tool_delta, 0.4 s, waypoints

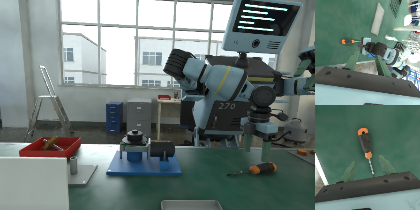R 362 242 541, 5 100 1, 24 -1 -97, 65. L 510 -24 564, -65 71 -29, -72 -69 -6, 50. Base. Camera 318, 1 15 99, 100 -4 0

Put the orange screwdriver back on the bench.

R506500417500500500507 L500500500 B500500500
